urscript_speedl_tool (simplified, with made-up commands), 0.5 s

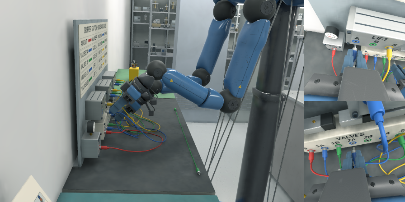R -135 449 1186, -71 70 -2, -3 0 100, 11. L -130 342 993, -70 71 -2, -3 0 100, 11. Base. Camera 529, 1 29 96, 100 -5 0

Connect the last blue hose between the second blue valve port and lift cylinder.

right: speedl(in_tool([0.013, -0.001, 0.034, 0.00, 0.00, 0.00]), a=5)
right: rq_move(255)
left: speedl(in_tool([0.021, 0.000, 0.020, 0.00, 0.00, 0.00]), a=5)
left: rq_move(255)
set_base([0.000, 0.000, 0.000])
